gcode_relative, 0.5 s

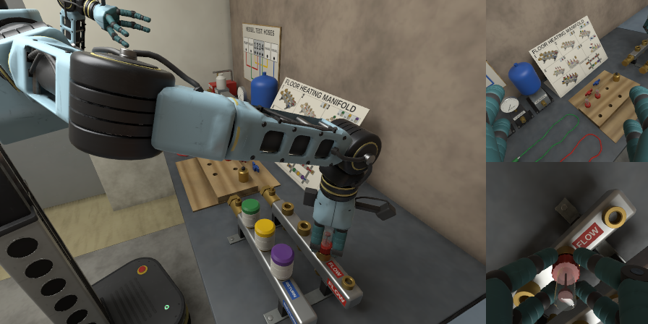R 357 -636 108, 0 1 -100, -90 -43 0, 13, tips 19 -16 131, 19 13 130, -19 15 131, -19 -12 130. L 397 154 449, 54 -72 -44, -84 -49 -24, 112, tips 19 66 131, 19 -66 131, -19 -66 131, -19 66 131. Base. Camera 24 -773 514, 56 63 -54, 73 -68 -4

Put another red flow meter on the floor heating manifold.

T1 G91 G1 X12.3 Y37.1 Z69.1 A0.1 B0.1 C17.2 S20.0
T1 M100 (index) 0.0 -1.1 -0.3
T1 M100 (ring) 0.0 0.5 -0.6
